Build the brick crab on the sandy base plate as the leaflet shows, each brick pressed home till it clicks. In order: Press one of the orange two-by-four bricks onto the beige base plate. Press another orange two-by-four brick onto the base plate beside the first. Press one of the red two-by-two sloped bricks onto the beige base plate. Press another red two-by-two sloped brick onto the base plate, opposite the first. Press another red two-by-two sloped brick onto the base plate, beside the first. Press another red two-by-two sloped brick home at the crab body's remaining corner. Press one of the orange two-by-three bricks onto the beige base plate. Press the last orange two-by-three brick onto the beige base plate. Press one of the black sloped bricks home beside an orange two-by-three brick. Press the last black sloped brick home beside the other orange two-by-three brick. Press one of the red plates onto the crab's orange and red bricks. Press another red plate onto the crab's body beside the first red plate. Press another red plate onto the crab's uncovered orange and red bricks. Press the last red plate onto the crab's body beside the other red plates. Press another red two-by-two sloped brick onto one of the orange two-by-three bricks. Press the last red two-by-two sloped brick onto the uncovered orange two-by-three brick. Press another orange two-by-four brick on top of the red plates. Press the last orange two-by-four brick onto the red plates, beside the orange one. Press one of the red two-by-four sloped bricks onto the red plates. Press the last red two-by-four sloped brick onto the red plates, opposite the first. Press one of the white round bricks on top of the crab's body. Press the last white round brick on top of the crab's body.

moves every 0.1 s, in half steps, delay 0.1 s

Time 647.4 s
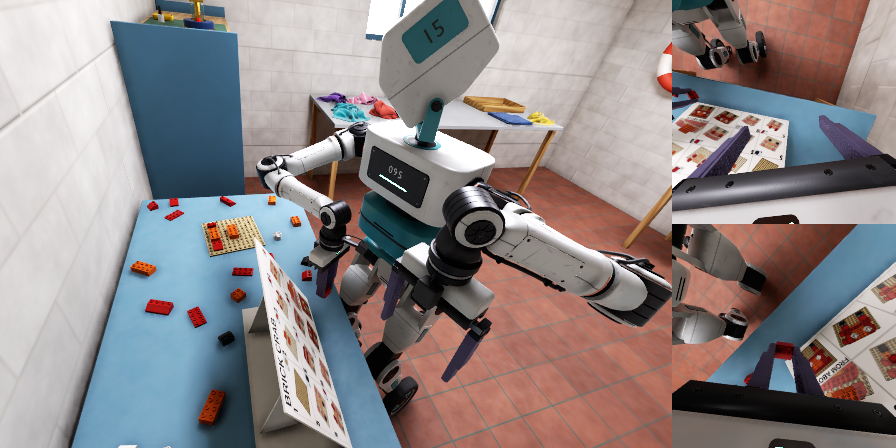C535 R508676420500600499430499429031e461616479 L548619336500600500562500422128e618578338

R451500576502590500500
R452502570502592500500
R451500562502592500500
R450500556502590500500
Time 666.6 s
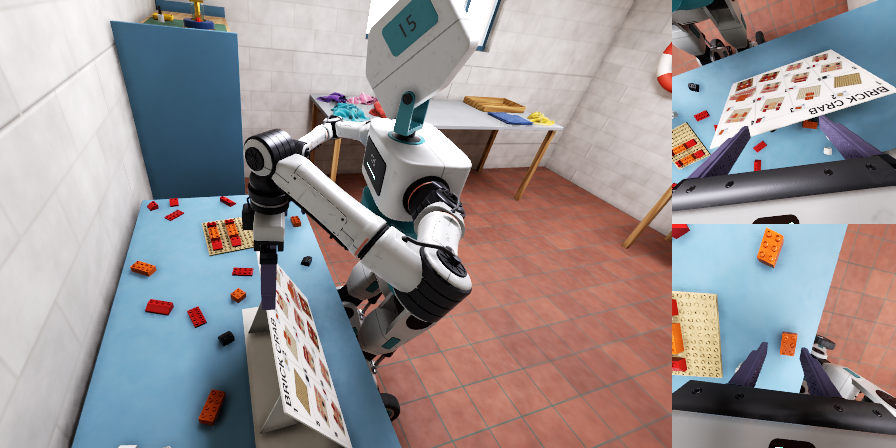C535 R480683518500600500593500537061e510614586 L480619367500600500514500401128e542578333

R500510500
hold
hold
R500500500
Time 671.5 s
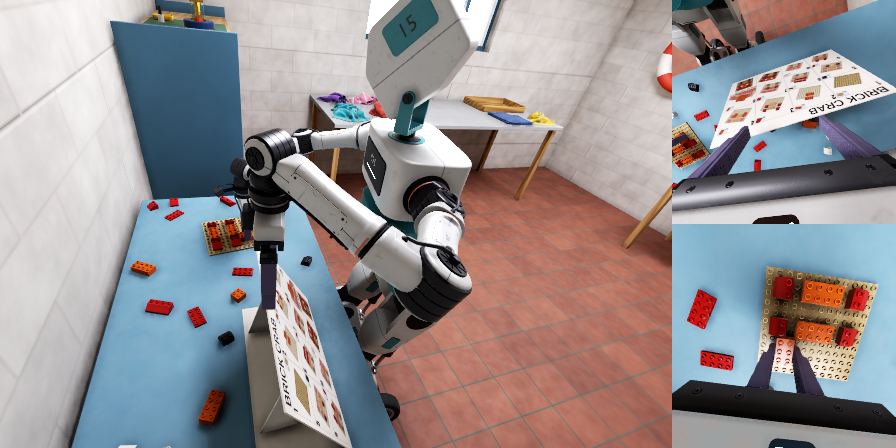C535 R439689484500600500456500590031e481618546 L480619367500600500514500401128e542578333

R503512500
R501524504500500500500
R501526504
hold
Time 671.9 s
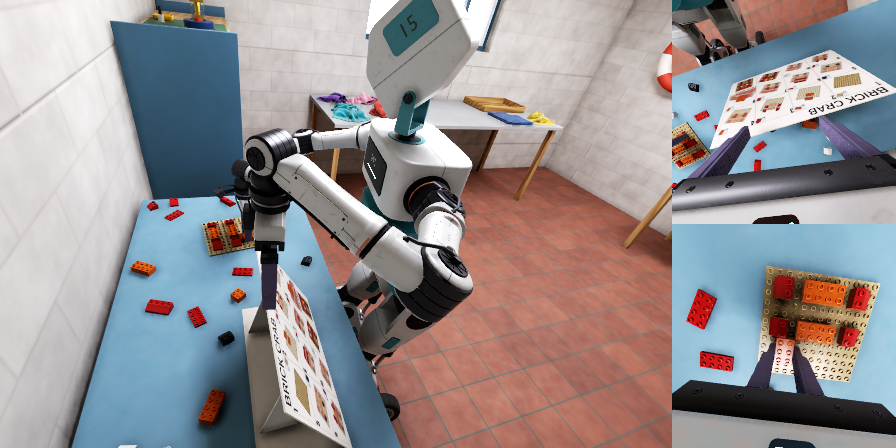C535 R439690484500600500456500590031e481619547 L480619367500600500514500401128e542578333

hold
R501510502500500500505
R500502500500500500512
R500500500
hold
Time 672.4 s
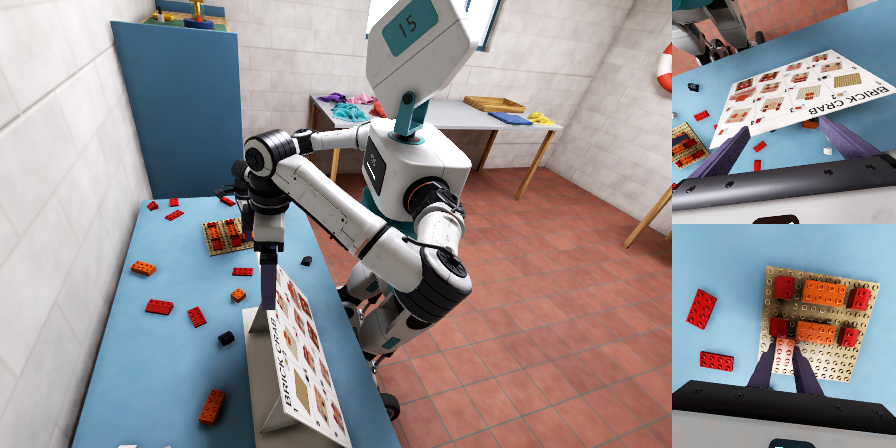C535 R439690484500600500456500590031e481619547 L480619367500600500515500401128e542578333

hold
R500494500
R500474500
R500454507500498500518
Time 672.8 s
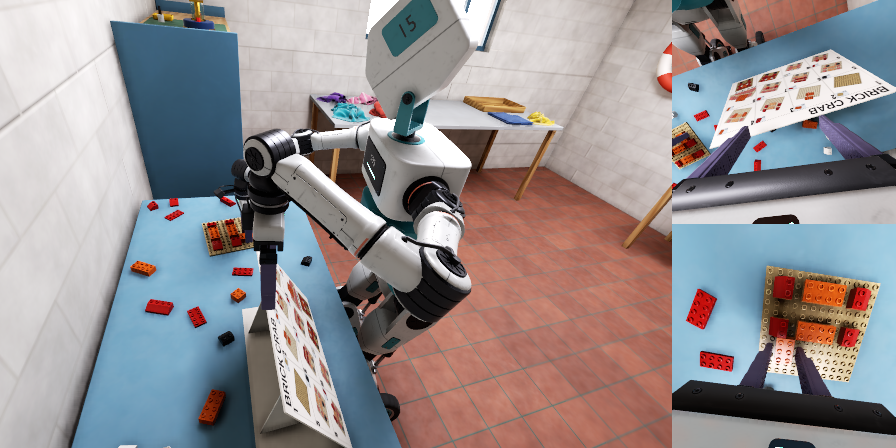C535 R439689484500600500456500590043e481618547 L480619367500600500514500401128e542578333

R507450542500486500500
R513458580502470499500
R518474604502450499500
R519488613500432500500
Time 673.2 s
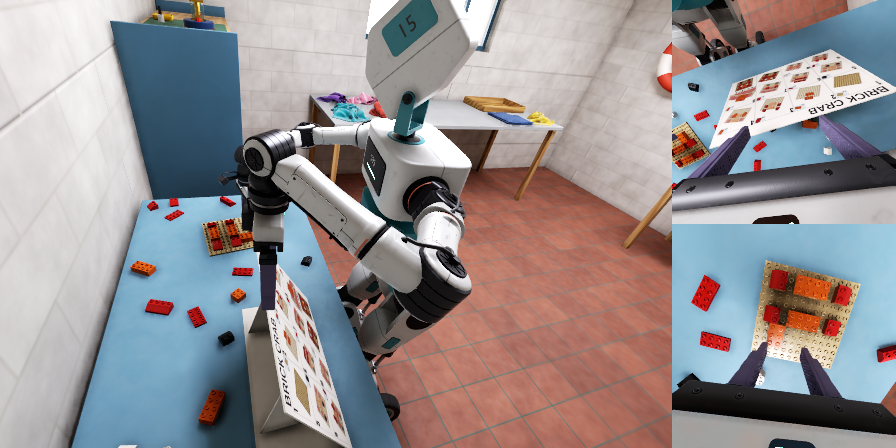C535 R441679496499600500442499581061e485612561 L480619367500600500514500401128e542578333

R521496619499422498500
R520498620500418497500
R520500620502420499500
R521500619502424499500
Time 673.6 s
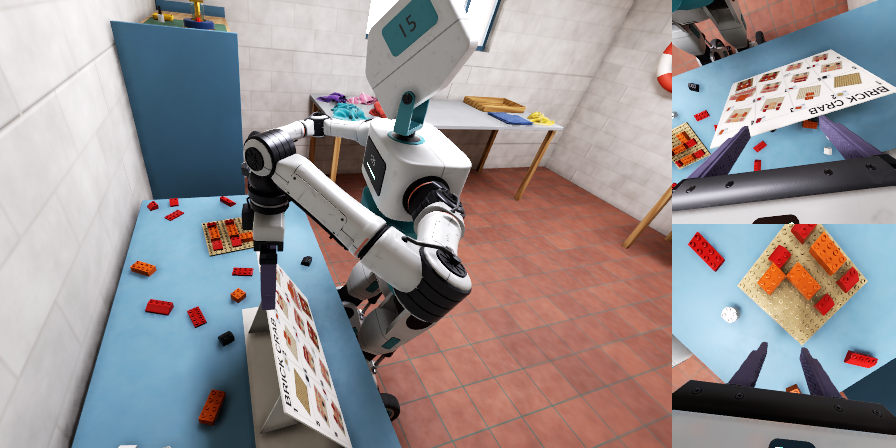C535 R446678523499600500406500534061e499608580 L480619367500600500514500401128e542578333

R519502613502436499500
R517510602500452500500
R513524578500472500500
R510534553
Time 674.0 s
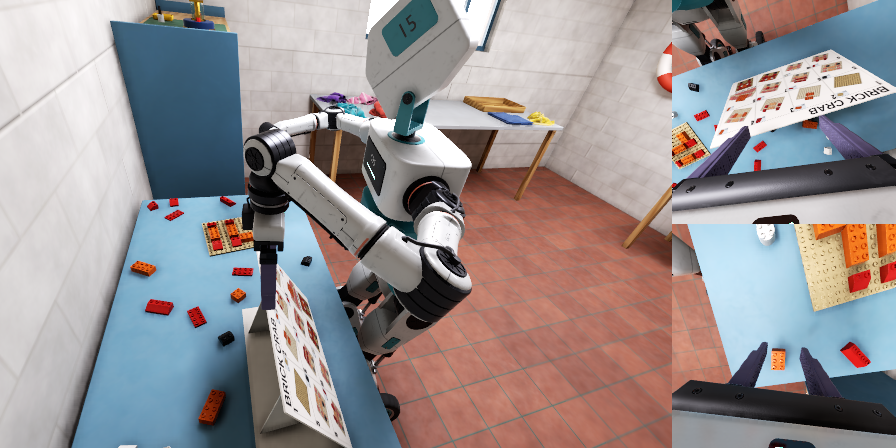C535 R450679547499600499400499492061e513604590 L480619367500600500514500401128e542578333

R505530526
R500518507
R499508498
hold
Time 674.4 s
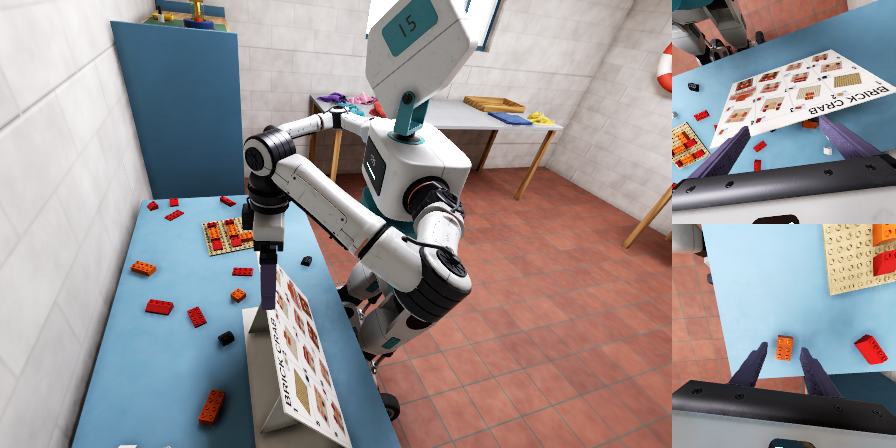C535 R451685552499600500401499490061e514605591 L480619367500600500515500401128e542578333

R500502500
hold
R500500500
hold
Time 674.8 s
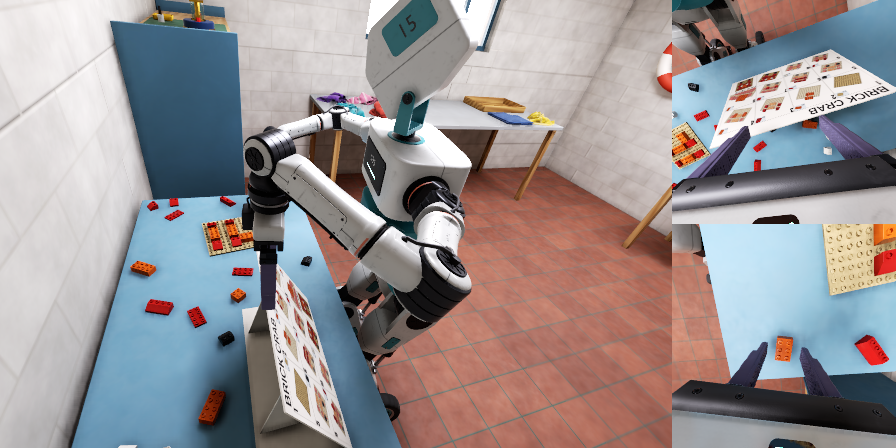C535 R451685552499600500401499490061e514605591 L480619367500600500514500401128e542578333

R500500500500500500486
R499510506500498500500
R500520510
R500528507499498498500
R500528503
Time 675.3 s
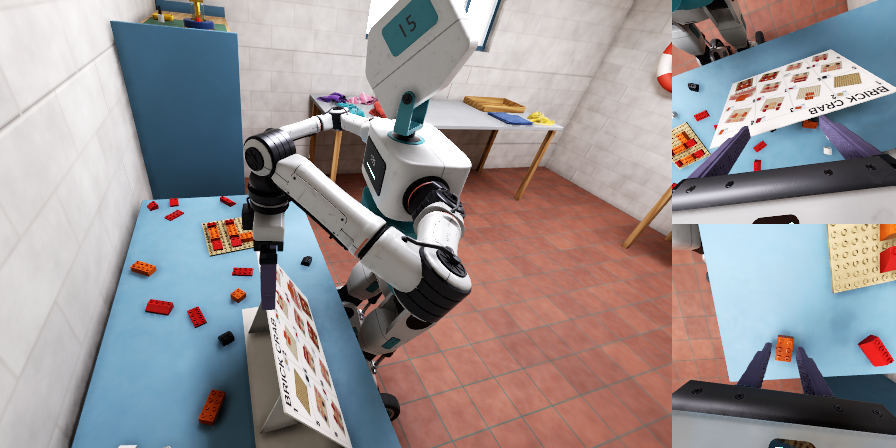C535 R451689553500600500401500489047e514606591 L480619367500600500514500401128e542578333

R500518500
R500508500501500502460
R500502500501500502460
R500500500500500500469
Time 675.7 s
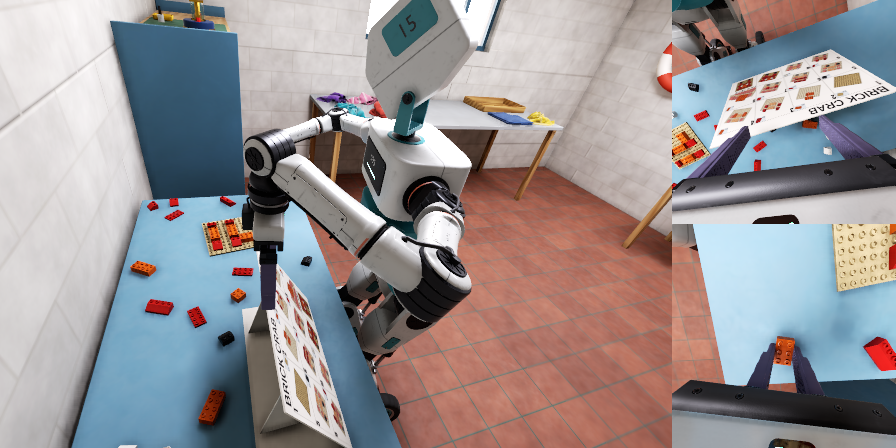C535 R451691553500600500401500488031e514607591 L480619367500600500514500401128e542578333

hold
R500498500
R500482500
R499462498500502500500
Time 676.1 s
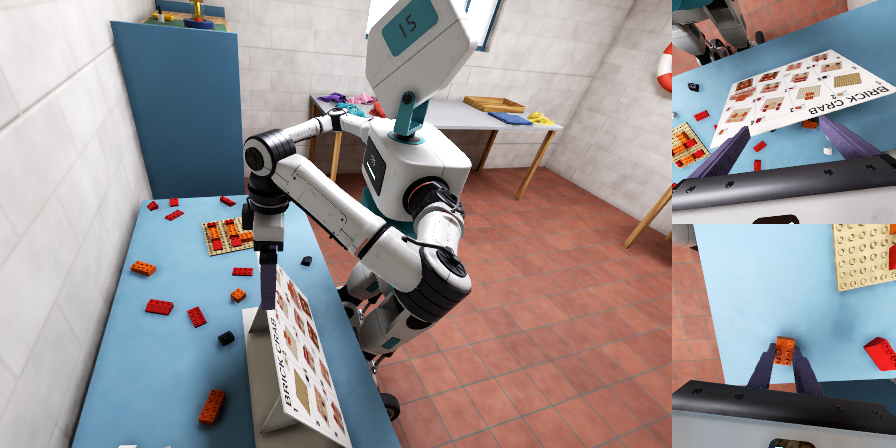C535 R451690553500600500401500488031e514606591 L480619367500600500514500401128e542578333

R493448480500510500500
R482444459502522499500e472488486
R471460434502546499500
R461480417500568500500
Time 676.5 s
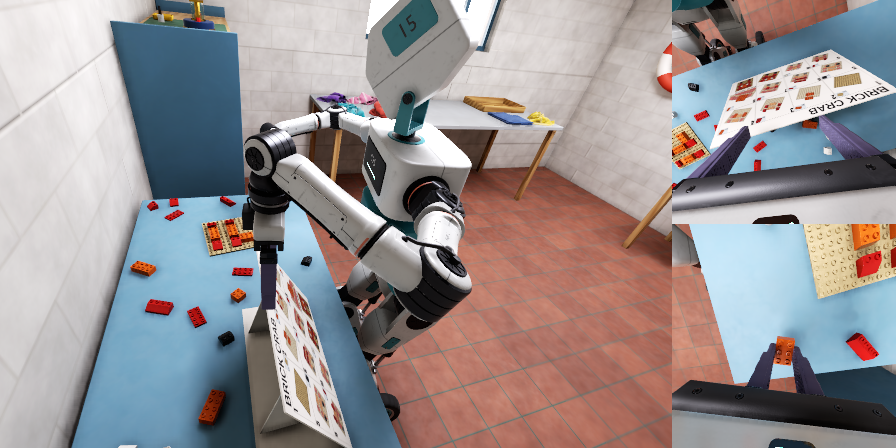C535 R447679544500600500400500509031e508605587 L480619367500600500514500401128e542578333

R461494414500578500500
R462498416498582501500
R462500416498584501500
R461502414501580502500
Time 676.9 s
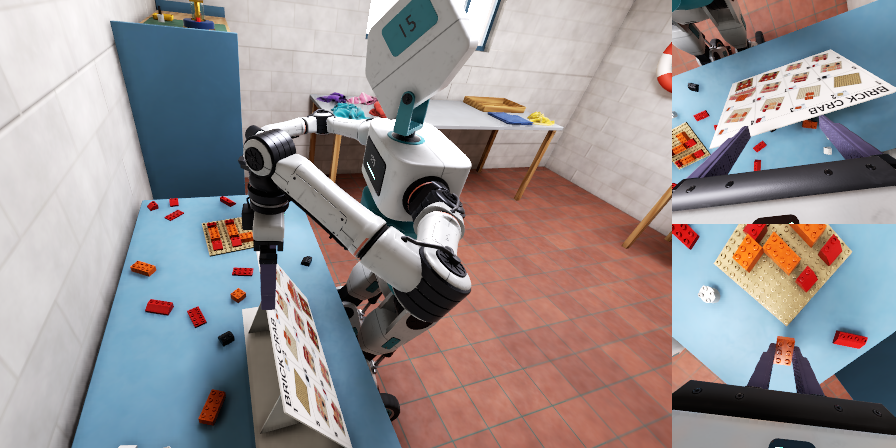C535 R438678525501600500424501565031e494609575 L480619367500600500514500401128e542578333

R461504414501568502500
R463508420500552503500
R472516439498530501500
R482520459
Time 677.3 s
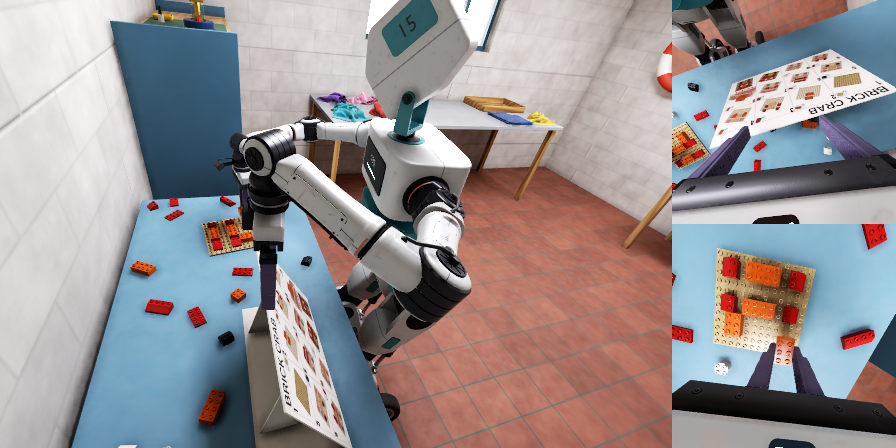C535 R430680508501600500455500590031e485612560 L480619367500600500514500401128e542578333

R490518480
R496512495
hold
hold
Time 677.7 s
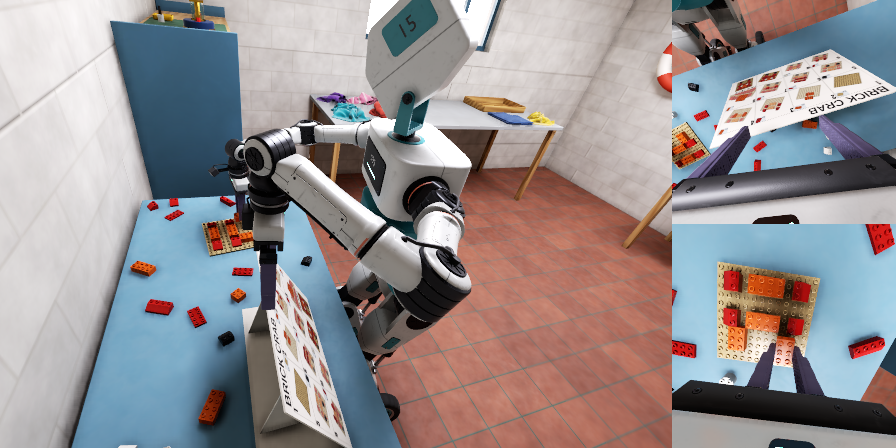C535 R429683506500600500456500590031e484613558 L480619367500600500514500401128e542578333

hold
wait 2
R500520500
R497538500
R492532499
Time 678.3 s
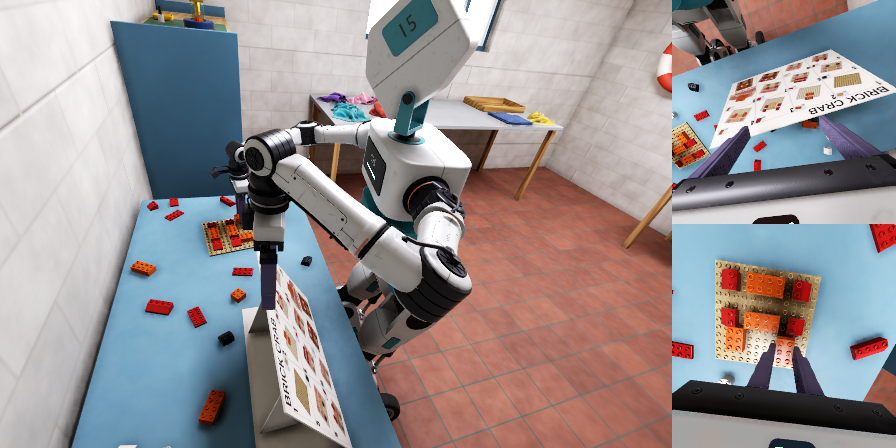C535 R429687506500600500456500590031e484615557 L480619367500600500514500401128e542578333

R490514500
R498506497
R504506495
R506504495
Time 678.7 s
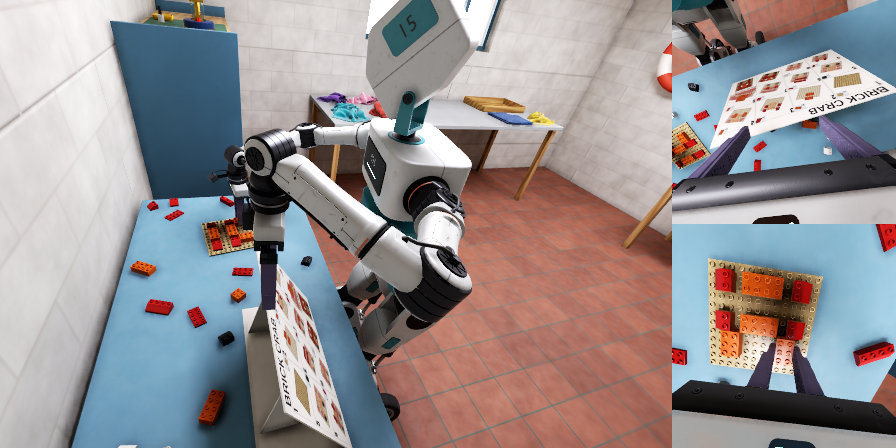C535 R428689505500600500456500590031e483616556 L480619367500600500514500401128e542578333

hold
R501512502
R501524504
R501526504
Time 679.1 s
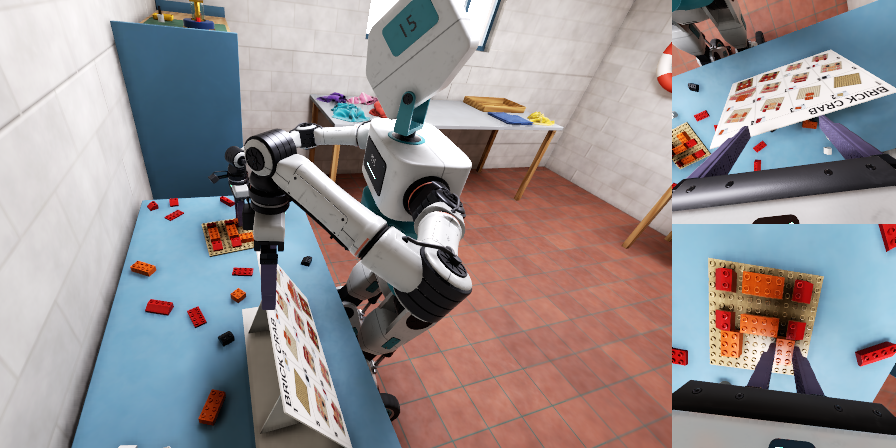C535 R428690505500600499456500590031e484616556 L480619367500600500514500401128e542578333

hold
hold
R500510503502502499505
R501502502502502499512
R500500500
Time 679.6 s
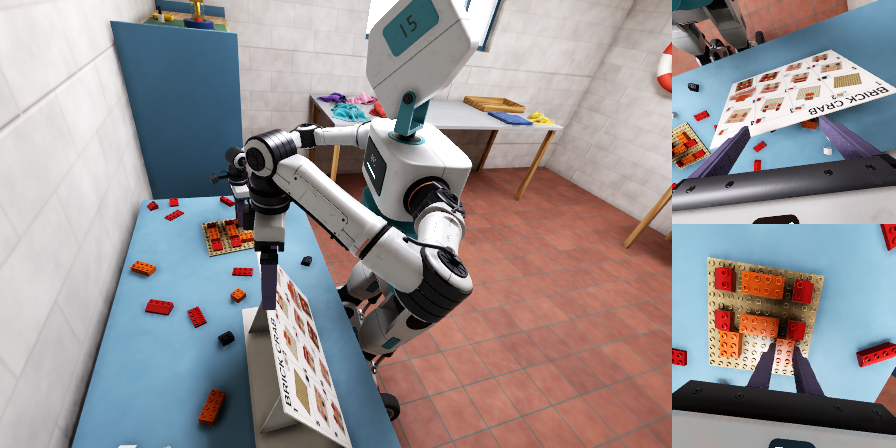C535 R428690505500600499456500590031e484616556 L480619367500600500515500401128e542578333

hold
R500498500
R500494500
R500476500
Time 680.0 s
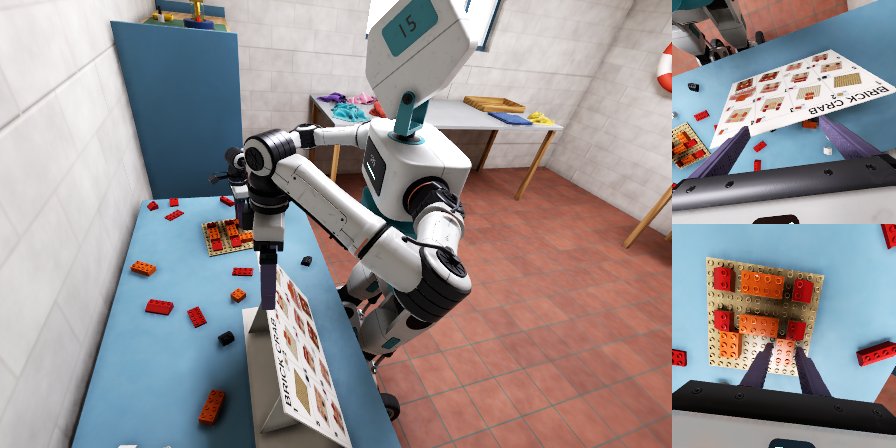C535 R428689505500600500456500590043e483616556 L480619367500600500514500401128e542578333

R505458496500496500518
R528450481500480500500
R554454465500462500500
R571470455500440500500
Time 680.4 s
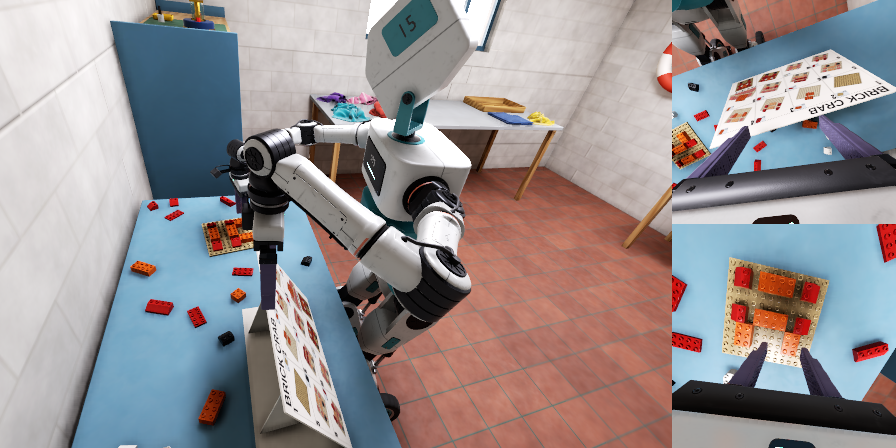C535 R435679501500600500443500582061e484612558 L480619367500600500514500401128e542578333

R579488449500422500500
R577496453502414499500
R569500456500414497500
R565500457500414497500
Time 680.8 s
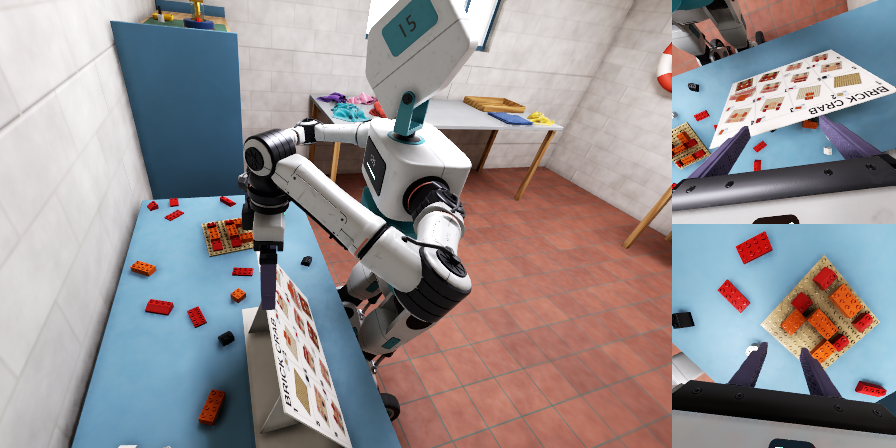C535 R451678490499600500405499532061e484612558 L480619367500600500514500401128e542578333

R563500458499414498500
R562500459499414498500
R563500461502414499500e488494477
R566500458502414499500e485490474
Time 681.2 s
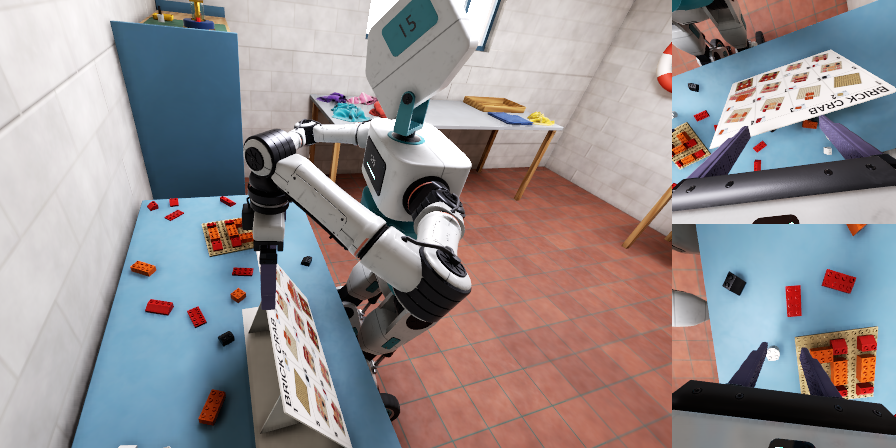C535 R465678481499600500406499466061e481612554 L480619367500600500514500401128e542578333

R566498455499414498500e487498470
R571498455499414498500e487502462
R577502453500416497500
R579506449500424500500
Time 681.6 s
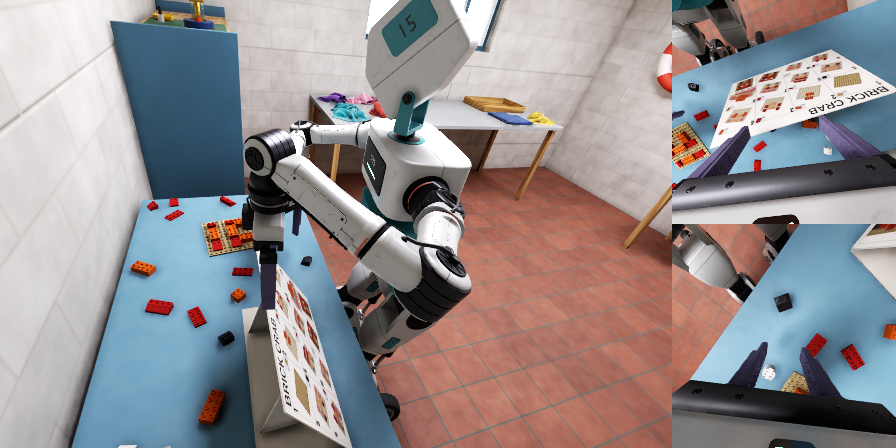C535 R481677471500600500447500415061e478611546 L480619367500600500514500401128e542578333

R577510450500438500500
R560522460499466498500
R540534473499490498500
R519530488
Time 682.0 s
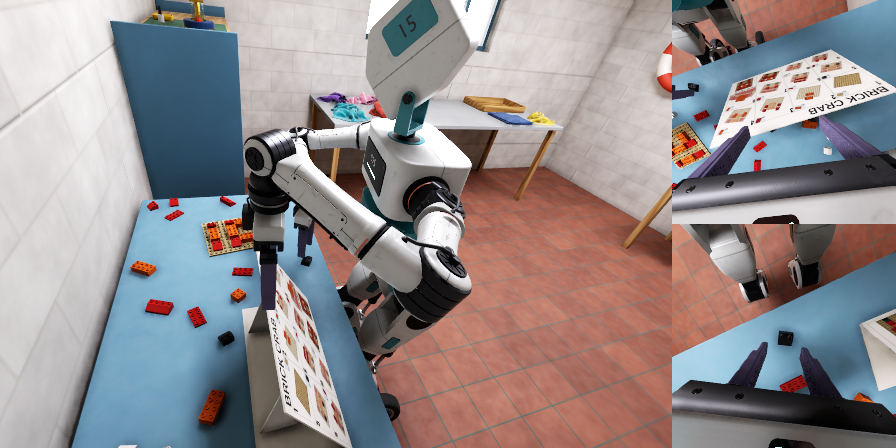C535 R495682462499600500475500403061e477615535 L480619367500600500514500401128e542578333

R506518498
R500510500
hold
hold
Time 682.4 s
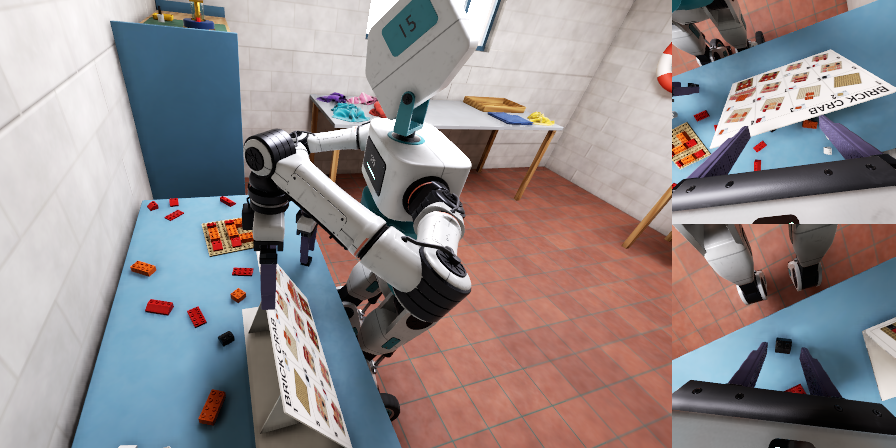C535 R495685461500600500475500403061e477616534 L480619367500600500514500401128e542578333

hold
R501510502500500500486
R501522502
R501528502
R501528502
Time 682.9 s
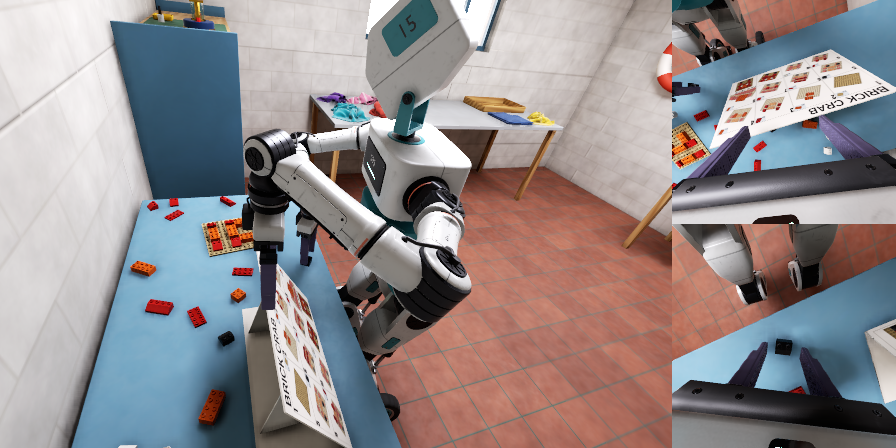C535 R496688462500600500475500403048e478618535 L480619367500600500514500401128e542578333

R498518501
R500506500500500500460
R500500500500500500460
R500500500500500500490
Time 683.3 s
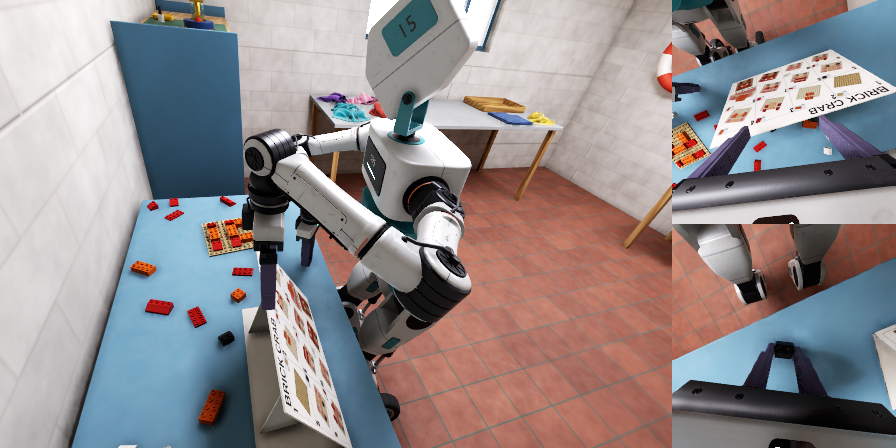C535 R496691462500600500475500403031e478619535 L480619367500600500514500401128e542578333

R500500500500500500490
R500496500500500500490
R500476500
R497456502500504500500
R477446512500526500500
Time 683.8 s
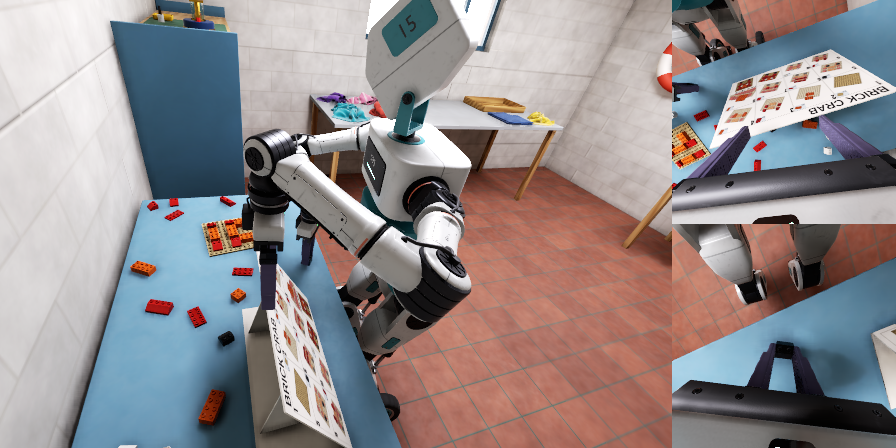C535 R496688462500600500474500403031e477617535 L480619367500600500514500401128e542578333

R456448525502550499500
R446466531502572499500
R444486532500588500500
R447496530500594500500
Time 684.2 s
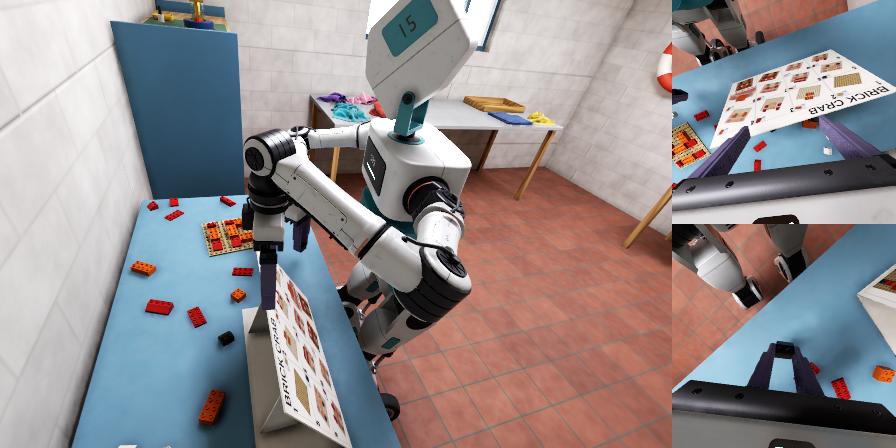C535 R486678467500600500435500424031e478614543 L480619367500600500514500401128e542578333

R452500529500594500500
R452500526501592502500
R452500526501592502500
R455500526500594500500
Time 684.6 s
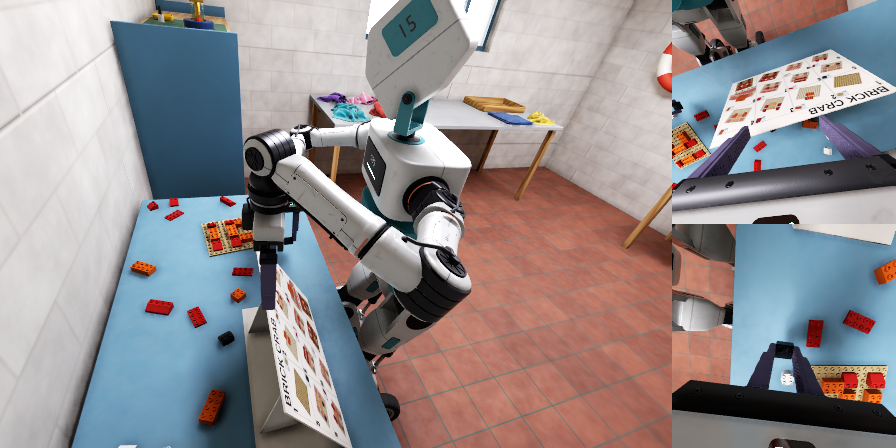C535 R475678473500600500401500486031e480615549 L480619367500600500514500401128e542578333

R455500526498594501500
R450500527501594502500
R447502530501594502500
R439504536501592502500
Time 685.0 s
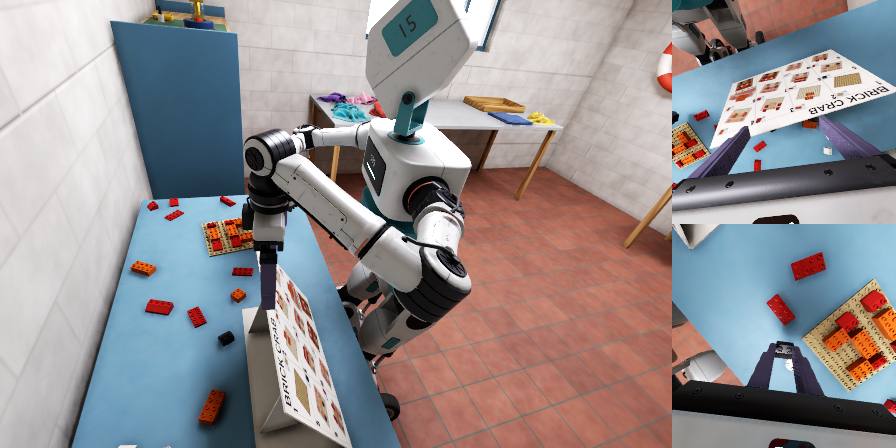C535 R464678479500600500417500556031e482616553 L480619367500600500514500401128e542578333

R433506537500586500500
R441514532500554500500
R456522525501518502500
R475518514
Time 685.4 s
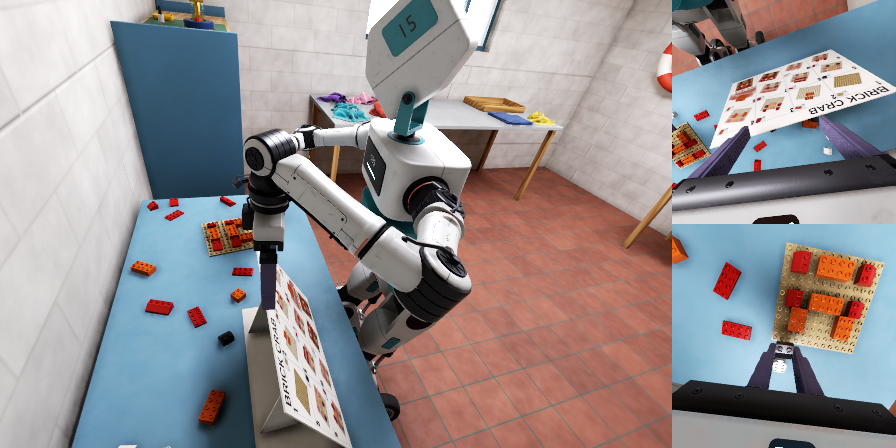C535 R451681487501600500456500590031e483617554 L480619367500600500514500401128e542578333

R492512503
R500506500
hold
hold
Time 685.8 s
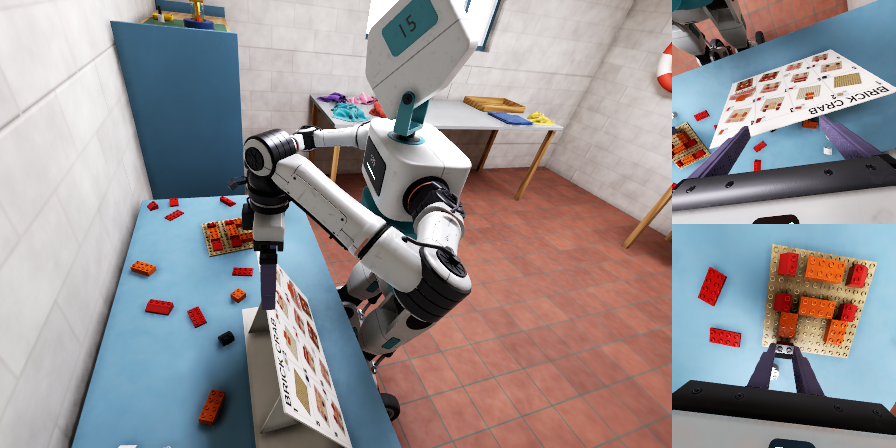C535 R449683488500600500455500589031e483618555 L480619367500600500514500401128e542578333

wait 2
R497520500
R494538499498502501500
R492530499
R490514500
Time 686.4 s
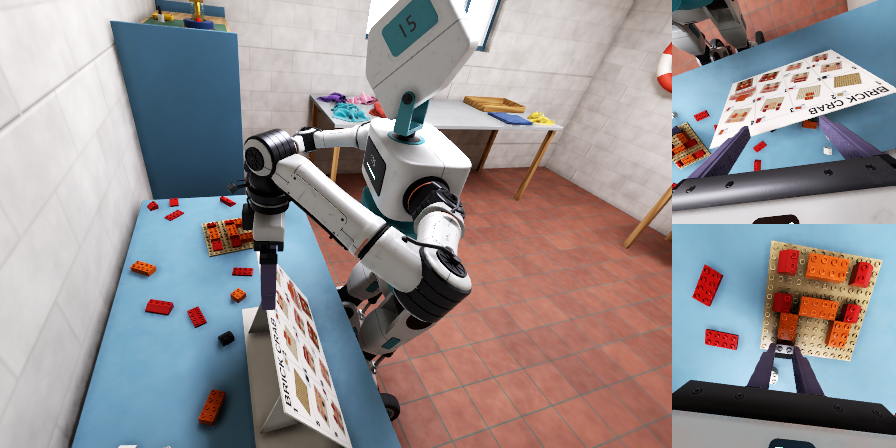C535 R448688488500600500456500590031e484620554 L480619367500600500514500401128e542578333

R496506495
R504506495
R505504494
R505502496
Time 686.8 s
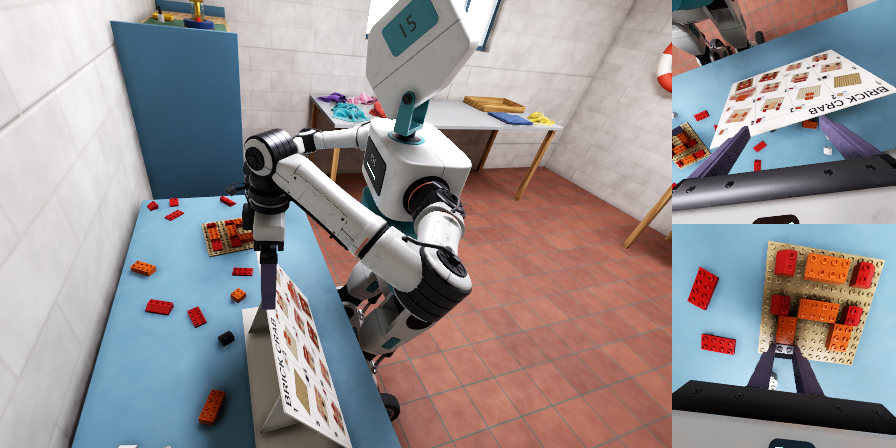C535 R447689488499600500456500590031e484620554 L480619367500600500514500401128e542578333

R503512500
R501520504
R501520504
hold
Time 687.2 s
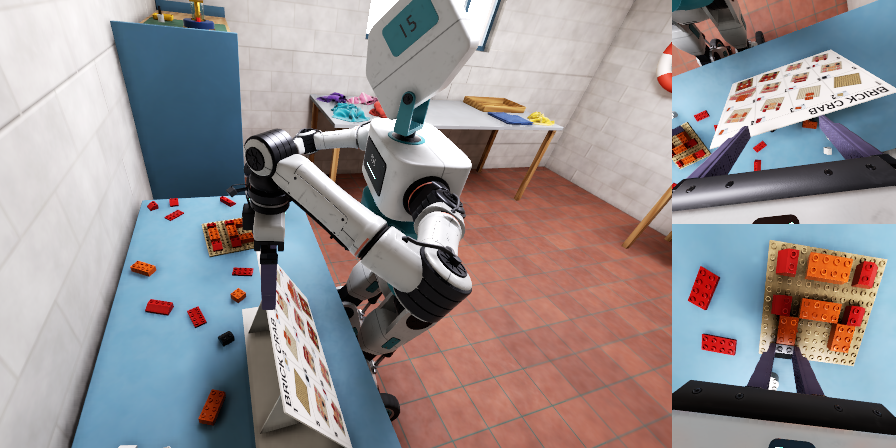C535 R448690487499600499456500590031e484620554 L480619367500600500514500401128e542578333

hold
R501508502502500499505
R501500502502500499512
hold
R500498500
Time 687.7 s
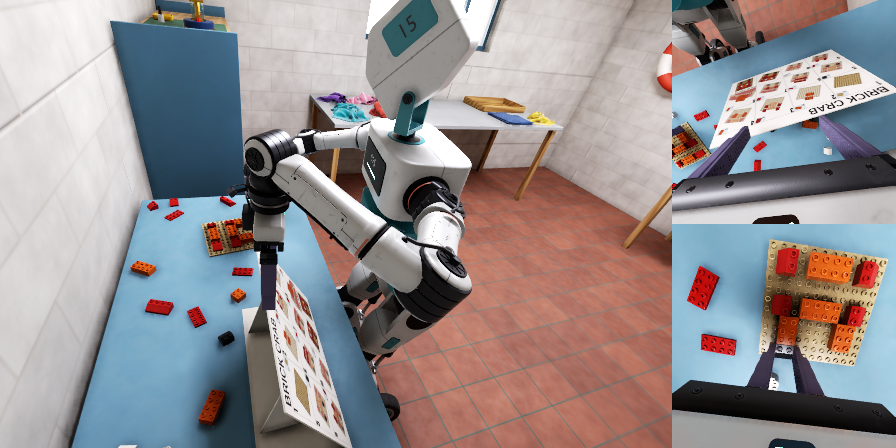C535 R448690487500600500456500590043e484620553 L480619367500600500515500401128e542578333

hold
R499496498
R500484500
R500468500
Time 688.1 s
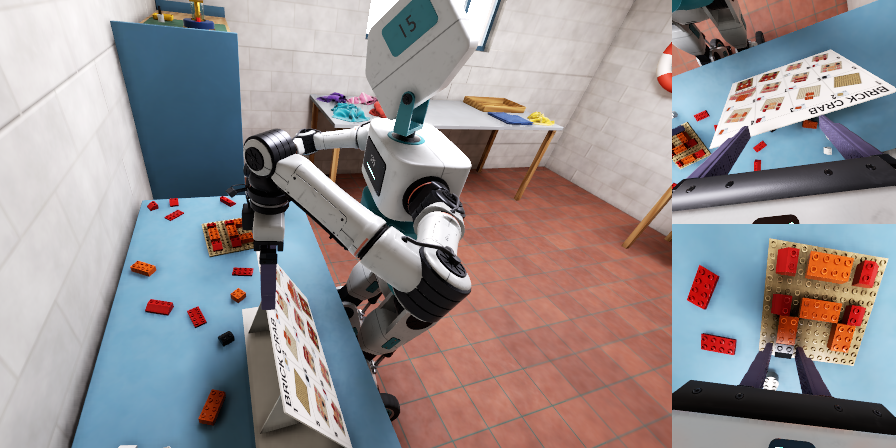C535 R448689487500600500456500590043e484620553 L480619367500600500514500401128e542578333

R500454500
R500446500
R500456500
R500472500
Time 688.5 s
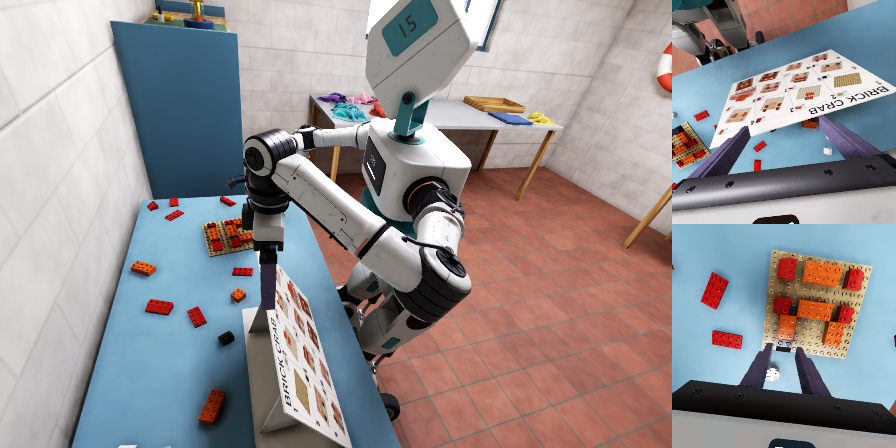C535 R448679487499600500456500590043e483616554 L480619367500600500514500401128e542578333

hold
R500498500
R500500500
hold
B500500501
